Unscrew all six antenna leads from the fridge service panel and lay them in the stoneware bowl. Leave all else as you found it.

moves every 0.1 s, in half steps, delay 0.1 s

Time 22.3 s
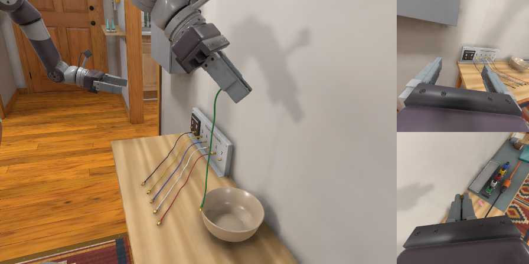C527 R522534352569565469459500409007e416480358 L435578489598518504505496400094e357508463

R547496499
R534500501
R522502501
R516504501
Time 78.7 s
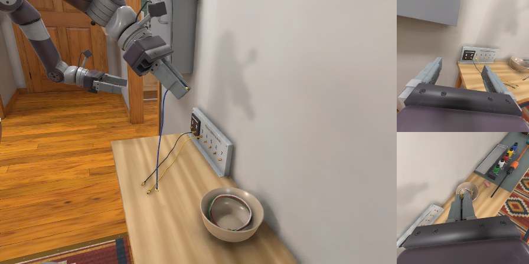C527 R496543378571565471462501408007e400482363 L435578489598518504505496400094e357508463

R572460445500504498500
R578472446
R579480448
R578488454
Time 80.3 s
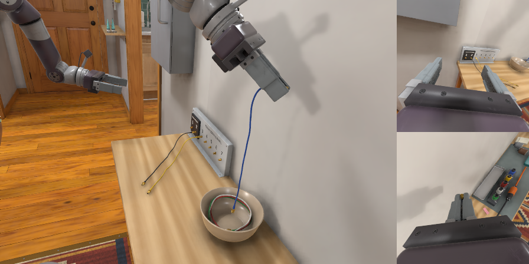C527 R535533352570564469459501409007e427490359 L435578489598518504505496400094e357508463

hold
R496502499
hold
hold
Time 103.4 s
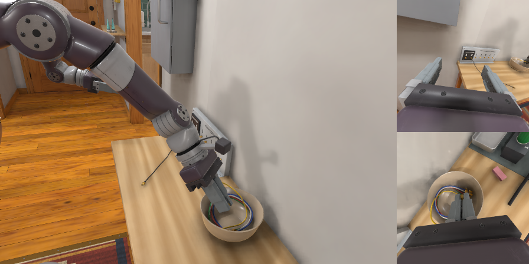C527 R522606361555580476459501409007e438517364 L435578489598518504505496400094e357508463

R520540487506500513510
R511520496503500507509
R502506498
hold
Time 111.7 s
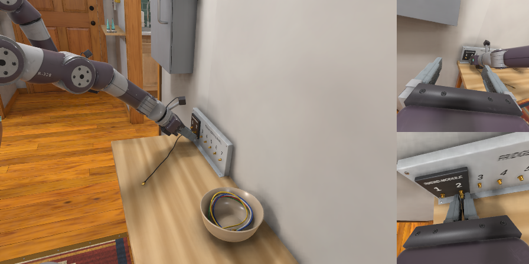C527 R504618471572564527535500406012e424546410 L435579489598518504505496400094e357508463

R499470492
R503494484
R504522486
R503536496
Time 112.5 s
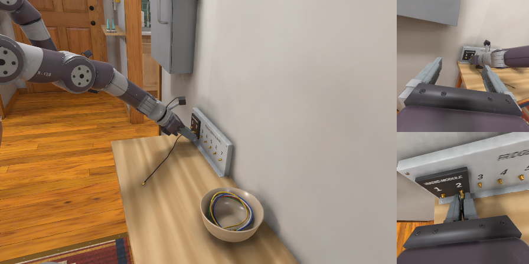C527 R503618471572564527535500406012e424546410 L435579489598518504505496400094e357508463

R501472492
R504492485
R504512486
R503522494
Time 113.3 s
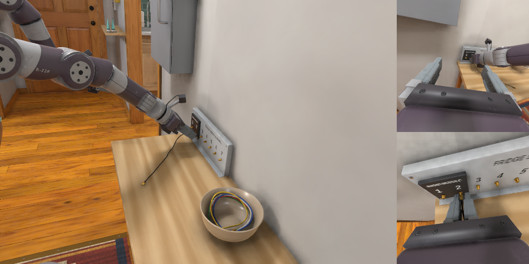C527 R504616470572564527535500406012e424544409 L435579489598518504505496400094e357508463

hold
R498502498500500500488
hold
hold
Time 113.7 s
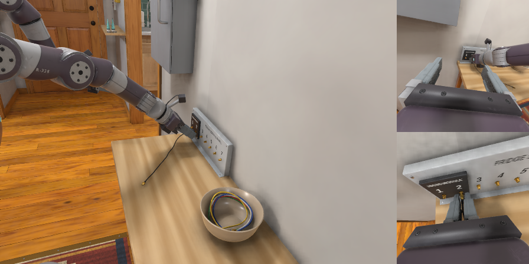C527 R503615470572564527535500406008e424544409 L435578489598518504505496400094e357508463

hold
R496502497
R491502494
R489502492
R495500495
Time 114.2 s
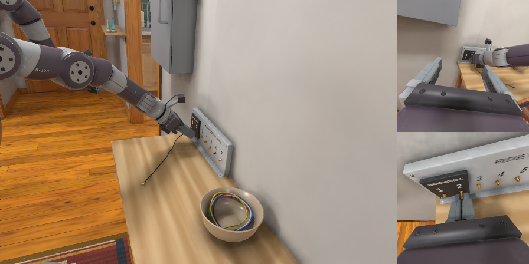C527 R502616470572564527535500406007e423543409 L435578489598518504505496400094e357508463

R498500498
hold
hold
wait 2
R501498496
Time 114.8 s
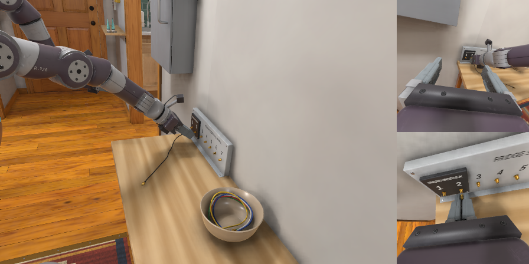C527 R502616470572564527535500406007e423543409 L435578489598518504505496400094e357508463

hold
R498500498
hold
hold
R489498492
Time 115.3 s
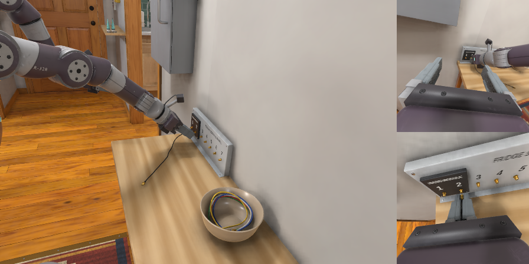C527 R502615470572564527535500406007e423543409 L435578489598518504505496400094e357508463

R476494486
R467488477
R467484464500502500500
R467476452500506500500
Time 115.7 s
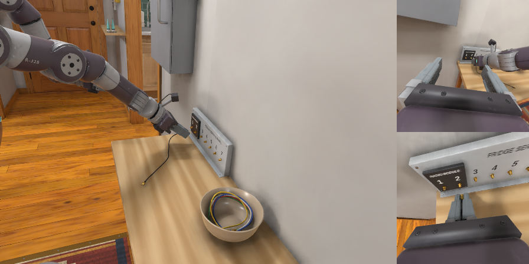C527 R497613467572564527535500406007e420539407 L435578489598518504505496400094e357508463

R469470440500510502500
R471462430500516502500
R474456421498522502500
R481448414498526500500
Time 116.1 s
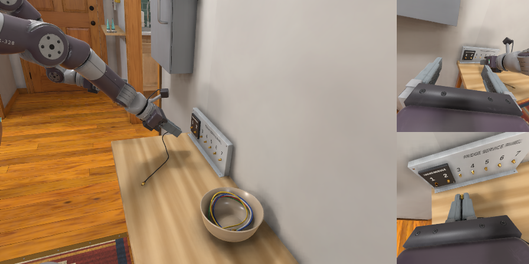C527 R490606454574564522527501404007e414528400 L435578489598518504504496400094e357508463

R486442409498528500500
R490438407500530502500
R494434408500532502500
R496426412498532502500
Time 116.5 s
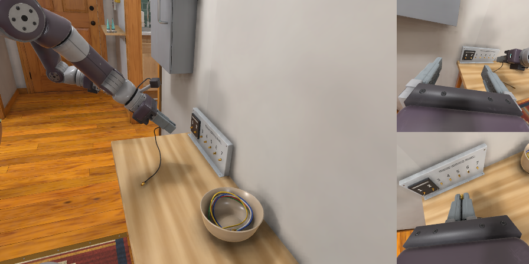C527 R486592435577564507508502400007e409514391 L435578489598518504504496400094e357508463

R493422418498530500500
R490418423498528500500
R487414427498528502500
R489412431498530502500
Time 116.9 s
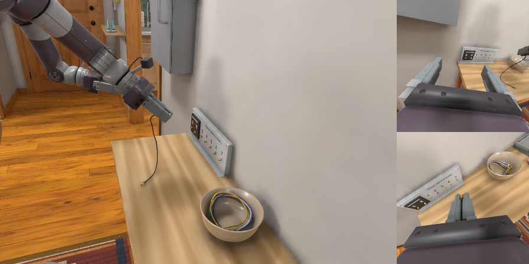C527 R484575419577564491488501401007e404501382 L435578489598518504505496400094e357508463

R492410434498530502500
R500412435500526500500
R508416435500522500500
R521420434498518500500
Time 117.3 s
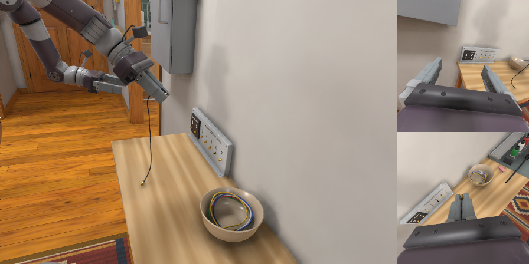C527 R483556405573564477469501405007e399491374 L435578489598518504505496400094e357508463

R531426434498514500500
R543434432500510500500
R554442430500508500500
R564452429
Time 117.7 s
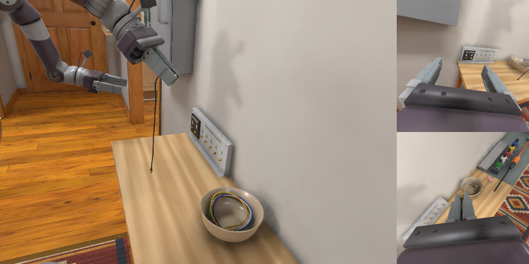C527 R490540391570565471461501408007e398485367 L435578489598518504505496400094e357508463

R572462430
R576472431498502498500
R580478430
R582486432
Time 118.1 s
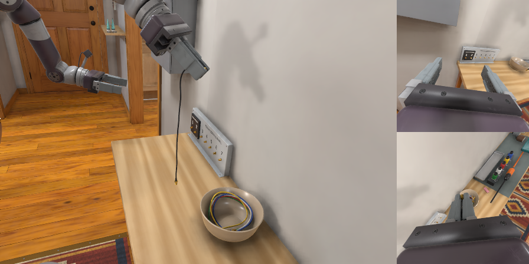C527 R506533376569565469459500409007e404484364 L435578489598518504505496400094e357508463

R581494434
R577498439
R570500444
R558504453
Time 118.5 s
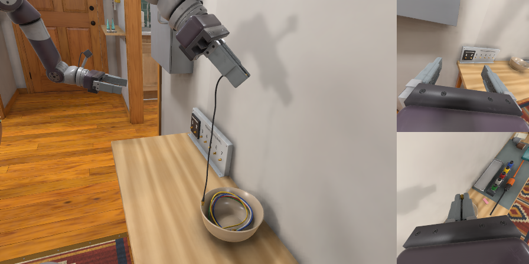C527 R523532362569565469459500409007e415486362 L435578489598518504505496400094e357508463

R549504459
R537504469
R528504478
R519504485
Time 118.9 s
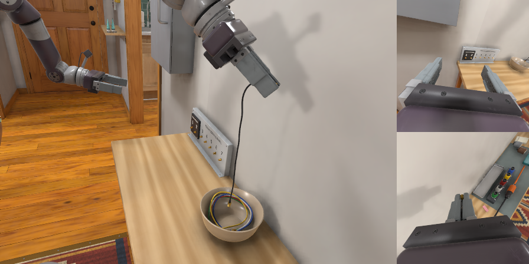C527 R532532354570565469459500409007e424490360 L435578489598518504505496400094e357508463

R512502488
R505502493
hold
R498500500
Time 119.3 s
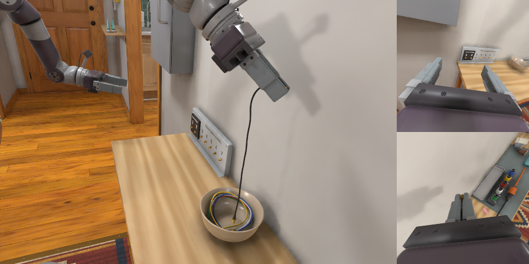C527 R535533351570564469459500409007e427492359 L435578489598518504505496400094e357508463

hold
hold
hold
R496500501
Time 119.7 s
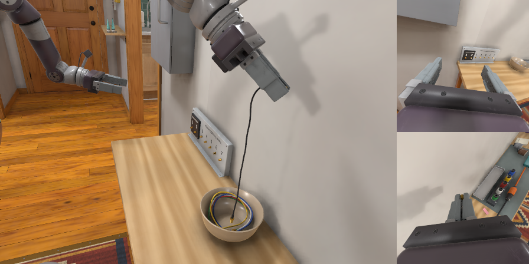C527 R535533351570564469459500409007e427492359 L435578489598518504505496400094e357508463

hold
hold
hold
hold
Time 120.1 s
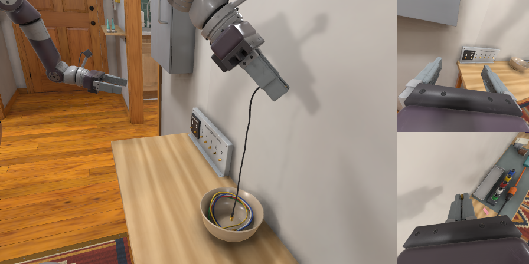C527 R535533352570564469459500409007e427492359 L435578489598518504505496400094e357508463

hold
hold
hold
hold
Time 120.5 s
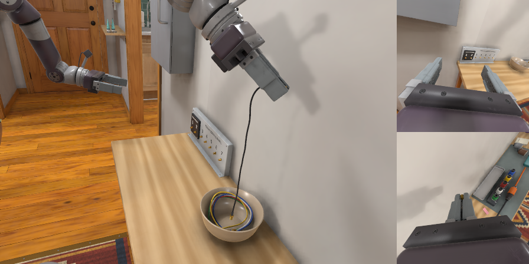C527 R535533352570564469459500409007e427492359 L435578489598518504505496400094e357508463

hold
hold
hold
hold
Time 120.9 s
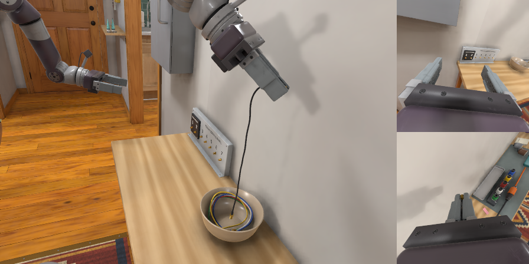C527 R535533352570564469459500409007e427492359 L435578489598518504505496400094e357508463

hold
R496504499
R494522497
R493542493
R500560486
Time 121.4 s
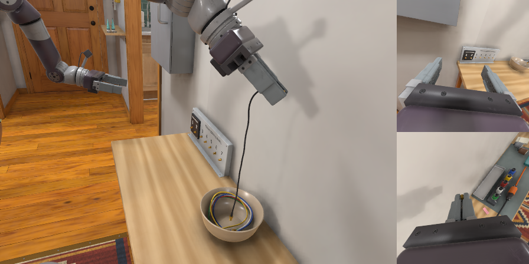C527 R535536351570564469459500409007e426492359 L435578489598518504505496400094e357508463

R511570482
R532568477
R550560478
R556558493
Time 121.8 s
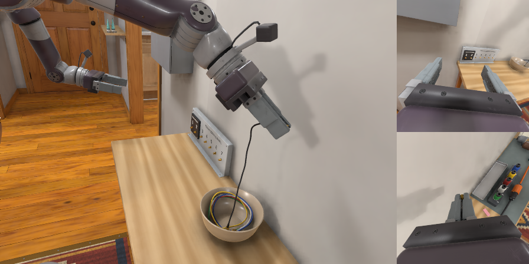C527 R540550347569565469459500409007e431497358 L435578489598518504505496400094e357508463

R549558512
R529554537
R507552558
R489550567
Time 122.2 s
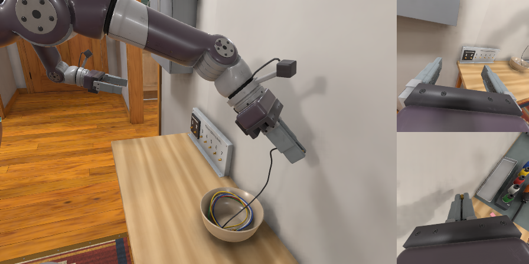C527 R549562351570565468459500409007e441509360 L435578489598518504505496400094e357508463

R479550570
R471550568502500502500
R463552565
R451556553503500505500
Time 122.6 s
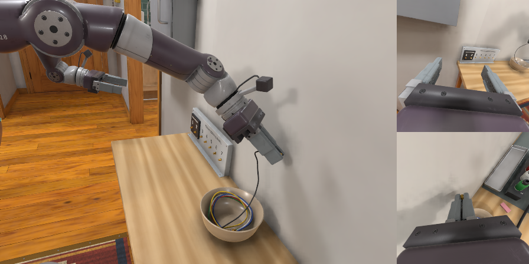C527 R545573366569565469458500409007e441515367 L435578489598518504505496400094e357508463

R441558539503498507500
R435560516503498509500
R433560491503500509500
R438562472505502509500
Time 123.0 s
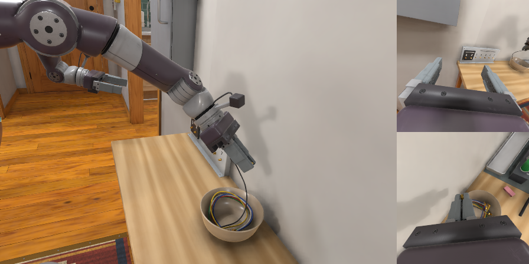C527 R532586373567568471459501409007e436515371 L435578489598518504505496400094e357508463

R446564459506502513500
R460568447507500517500
R477568442507500521500
R498570451509500522500
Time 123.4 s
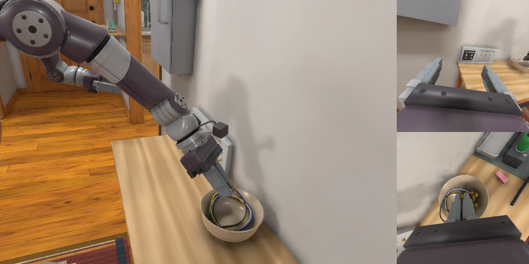C527 R522600364559576474459501409007e433515367 L435578489598518504505496400094e357508463

R514566464509500522500
R520554477507500517500
R520540487506500513510
R511520496503498507509
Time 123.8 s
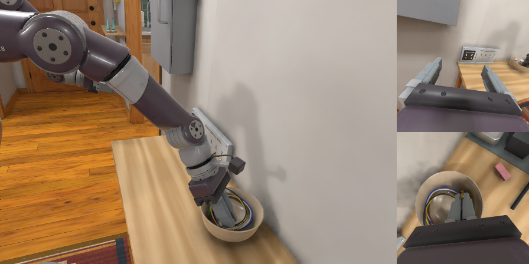C527 R525613358547586479458500409007e443520362 L435578489598518504505496400094e357508463

R502506498
R498500500500500498500
hold
hold
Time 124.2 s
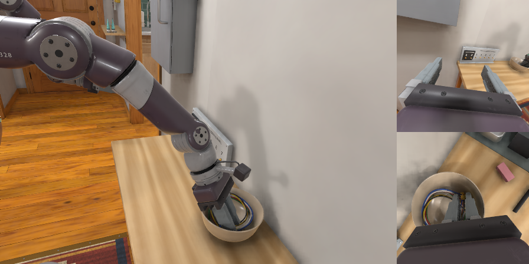C527 R526614357546587480459500409016e446522362 L435578489598518504505496400094e357508463

hold
hold
hold
hold
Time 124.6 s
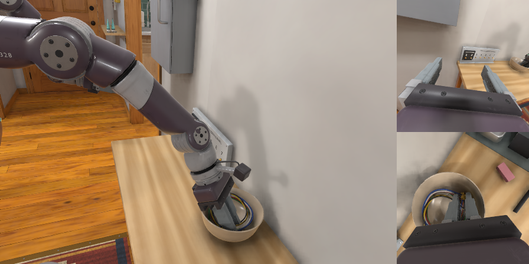C527 R526614357546587480459501409016e446522362 L435578489598518504505496400094e357508463

hold
hold
hold
hold
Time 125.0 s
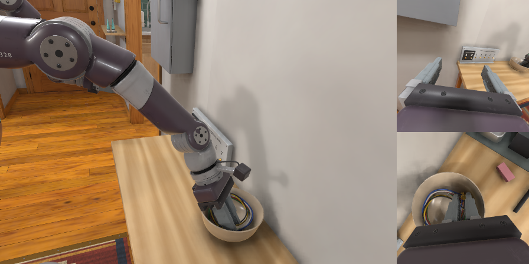C527 R526614357546586480459501409016e446522362 L435578489598518504505496400094e357508463

R496482499
R491462503498500498506
R485446508499500494500
R479438517497500491515
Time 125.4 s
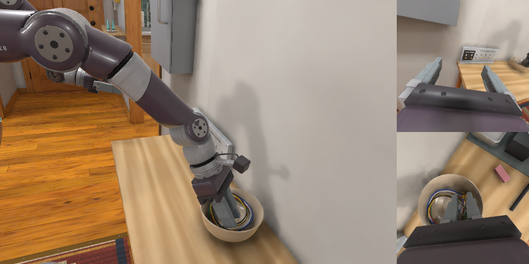C527 R525609358547586479459501409022e444519362 L435578489598518504505496400094e357508463

R471432532494500487500
R462432545491500480517
R451434551491502478500
R443438552491502480519
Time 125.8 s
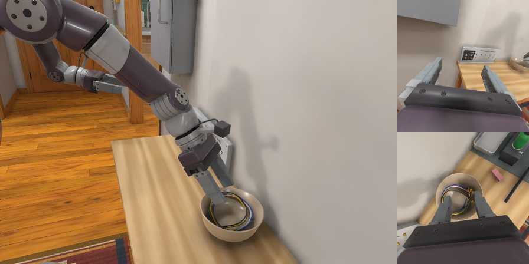C527 R519594365557578475459501409052e434509365 L435578489598518504505496400094e357508463

R436442545492500485500
R433446538492500485514
R436454530494502487500
R441462525495502491509
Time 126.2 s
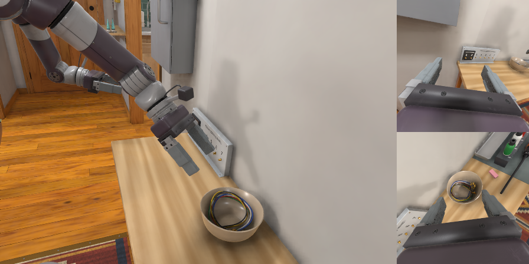C527 R505581375567568471459501409085e418502369 L435578489598518504505496400094e357508463

R450470518497500493500
R461478514497500495500
R479488507
R492498501
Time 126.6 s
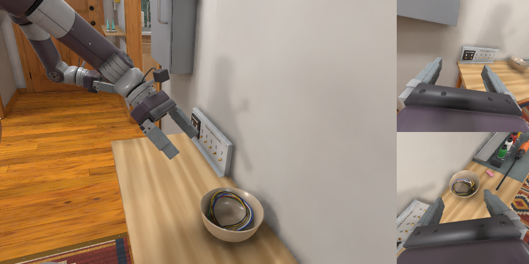C527 R496575380570564469459501409093e408498369 L435578489598518504505496400094e357508463

hold
hold
hold
hold
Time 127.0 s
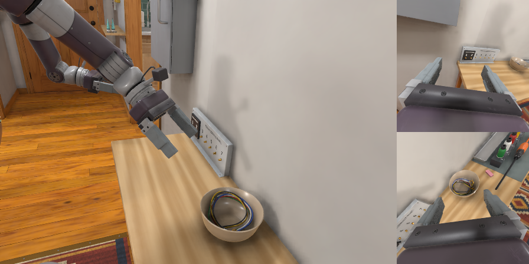C527 R496575380570564469459500409093e408497369 L435578489598518504505496400094e357508463

hold
hold
hold
hold
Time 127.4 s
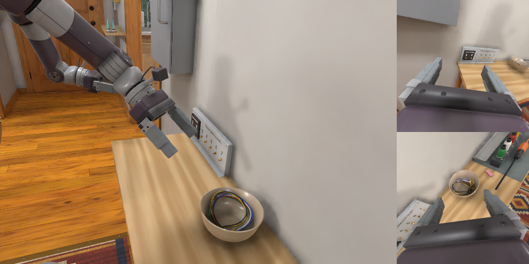C527 R496575380570564469459500409093e408497369 L435578489598518504505496400094e357508463

hold
hold
hold
hold
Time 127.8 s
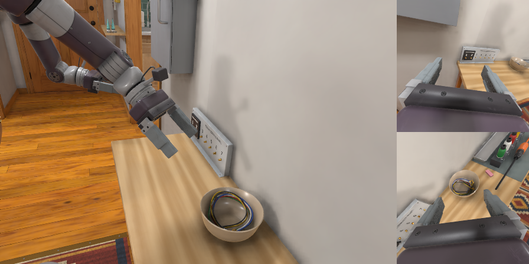C527 R496575380570564469459500409093e408497369 L435578489598518504505496400094e357508463

done
